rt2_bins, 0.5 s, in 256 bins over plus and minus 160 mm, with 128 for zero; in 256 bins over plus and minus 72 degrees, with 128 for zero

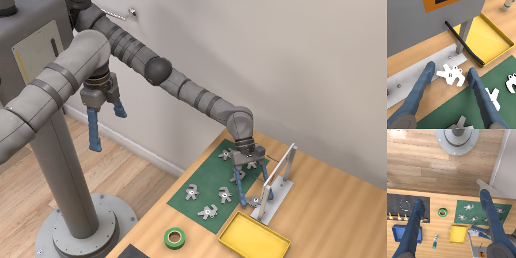R 399 -115 292, 0 0 -100, -7 100 0, 124. L 809 31 21, 47 -52 -72, -78 -62 -6, 74. Camera 879 -654 965, -28 66 -70, 92 40 1

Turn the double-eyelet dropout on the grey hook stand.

0 128 128 128 128 128 128 0 128 128 128 128 128 128 136
